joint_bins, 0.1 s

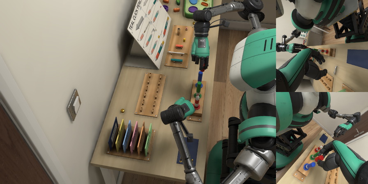R joints -40 98 83 130 138 -79 -43, 338 -176 198, -3 3 -100, -10 99 3, 11, tips 15 32 124, 24 58 125, 5 57 125, -10 43 56, -22 42 51. L joints 82 58 -43 123 121 -84 -75, 405 98 172, 31 -29 -90, 67 74 0, 24, tips 15 -27 125, 23 -66 125, 6 -66 126, -10 -41 66, -22 -39 59. Torso joints 129. Base. Camera 352 859 1298, 18 -60 -78, -98 -21 -6

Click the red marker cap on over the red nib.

119 141 135 130 124 140 138 0 128 128 128 128 128 128 128 128 128 128 128 128 128 128 128 127 128 128 128 128 128 128 63 128 128 128 128 128 128 128 128 128 128 128 128 128 128 128 129 128 128 128
